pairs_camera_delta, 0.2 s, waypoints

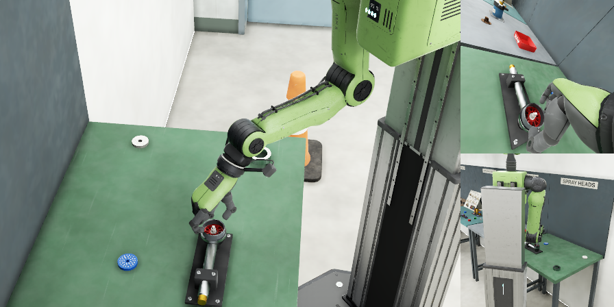R -38 163 1559, -1 76 65, -79 40 -47, 35, tips 15 12 111, 15 81 111, 6 43 74, -10 40 65. Camera 1207, 0 -76 -65

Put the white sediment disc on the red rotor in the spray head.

position x=-32 y=-42 z=+39 rotation rx=+0.0 ry=+6.7 rz=+5.8 grip=+1 thumb thumb_x=+0 thumb_y=+0 thumb_z=+0 index index_x=+0 index_y=+0 index_z=+0 middle middle_x=+0 middle_y=+0 middle_z=+0 ring ring_x=+0 ring_y=+0 ring_z=+0
